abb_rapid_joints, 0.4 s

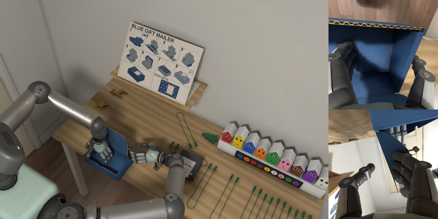R joints 85 51 -118 81 7 59 -14, 581 -133 924, -5 97 -24, -99 -2 12, 38, tips 0 -27 145, 23 28 147, 0 28 147, -23 27 146. L joints 103 4 -125 91 -66 12 86, 509 65 812, 0 18 -98, -2 98 18, 121, tips 0 70 145, 23 -68 147, 0 -69 147, -23 -69 147. Torso joints 687. Base. Camera -123 -682 2243, 57 32 -75, 52 -85 3
T_ROB_R: MoveAbsJ [84.7,50.6,-118.4,80.7,7.4,59.1,-14.3], vmax, fine, tool0;
T_ROB_R: g_MoveTo 37.9;
T_ROB_R: Set_thumb [0.0,-27.4,145.1];
T_ROB_R: Set_index [23.0,28.0,146.9];
T_ROB_R: Set_middle [0.0,28.2,147.0];
T_ROB_R: Set_ring [-23.0,27.4,146.3];
T_ROB_L: MoveAbsJ [103.4,4.2,-125.4,91.2,-65.9,11.9,85.6], vmax, fine, tool0;
T_ROB_L: g_MoveTo 121.1;
T_ROB_L: Set_thumb [0.0,70.0,145.2];
T_ROB_L: Set_index [23.0,-68.3,146.7];
T_ROB_L: Set_middle [0.0,-68.8,146.5];
T_ROB_L: Set_ring [-23.0,-68.8,146.8];
Set_torso [687.1];
Set_base [0.0,0.0,0.0];

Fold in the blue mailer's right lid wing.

T_ROB_R: MoveAbsJ [86.8,51.8,-121.0,88.5,9.3,50.2,-23.3], vmax, fine, tool0;
T_ROB_R: g_MoveTo 22.7;
T_ROB_R: Set_thumb [0.0,-20.4,145.1];
T_ROB_R: Set_index [23.0,19.3,146.6];
T_ROB_R: Set_middle [0.0,19.7,146.5];
T_ROB_R: Set_ring [-23.0,20.1,146.6];
T_ROB_L: MoveAbsJ [101.7,0.5,-127.3,87.9,-67.7,12.5,85.9], vmax, fine, tool0;
T_ROB_L: g_MoveTo 121.0;
T_ROB_L: Set_thumb [0.0,70.2,145.1];
T_ROB_L: Set_index [23.0,-71.9,145.9];
T_ROB_L: Set_middle [0.0,-68.3,147.2];
T_ROB_L: Set_ring [-23.0,-69.7,146.4];
Set_base [0.0,-0.1,0.0];
